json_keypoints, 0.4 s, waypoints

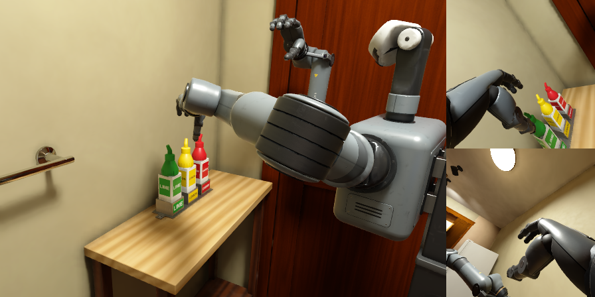R 369 18 572, -18 93 -32, 6 33 94, 68, tips 17 4 124, 27 89 125, 6 89 125, -16 89 121. L 528 222 333, 45 -33 -83, -71 44 -56, 80, tips 17 2 124, 28 -95 125, 6 -95 125, -17 -95 121. Base. Camera -114 829 521, 63 -73 -28, -75 -66 4
{"right": {"points": [391.4, -93.2, 610.5, 366.4, 3.7, 530.9, 371.9, 33.1, 614.0], "thumb": [16.7, 4.3, 123.6], "index": [27.4, 88.9, 124.7], "middle": [5.6, 89.3, 124.8], "ring": [-16.3, 88.7, 121.2]}, "left": {"points": [474.3, 261.6, 432.9, 493.2, 243.9, 305.5, 563.7, 200.3, 361.1], "thumb": [16.6, 1.6, 124.1], "index": [27.9, -94.6, 124.9], "middle": [5.6, -94.9, 124.8], "ring": [-16.9, -94.6, 121.2]}, "base": [0.0, 0.0, 0.000]}

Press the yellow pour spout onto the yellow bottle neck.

{"done": true}
